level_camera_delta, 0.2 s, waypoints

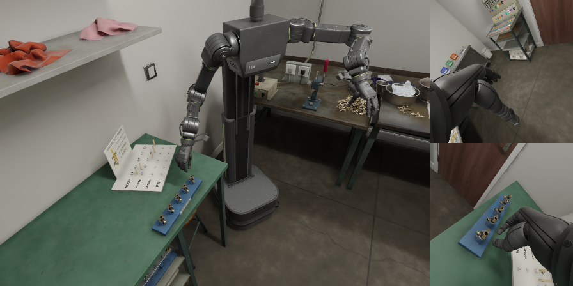R -174 775 763, 0 100 0, -42 0 -91, 5, tips 12 27 105, 13 51 106, 5 37 62, -8 34 55, -18 33 50. L 578 565 861, 0 100 0, -44 0 90, 81, tips 13 10 103, 18 -89 104, 3 -90 105, -11 -90 102, -24 -88 86. Base. Camera 880, -4 64 77, 100 6 0

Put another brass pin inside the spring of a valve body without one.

R464493556500500500499t500500500i500500500m500500500r500500500l500500500 L500500501500500500500 B500500500
